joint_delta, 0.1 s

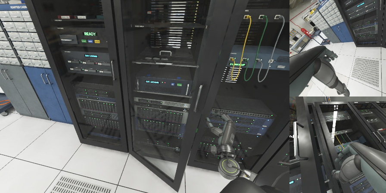R joints -34 48 127 -73 -67 157, 386 -632 874, 95 -31 -8, -17 -71 68, 28, tips 18 33 148, 25 79 149, 5 78 149, -15 79 144, -33 82 130. L joints 22 136 124 119 -54 37, 443 406 1183, 0 0 -100, -100 0 0, 114, tips 18 13 147, 25 -124 148, 5 -124 149, -15 -125 145, -33 -123 122. Torso joints 580. Camera 127 -48 1331, 72 -45 -53, -53 -85 0

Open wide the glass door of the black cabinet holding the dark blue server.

R471597455545578556501t500500500i500500500m500499500r500500500l500500500 L500501500500500500500
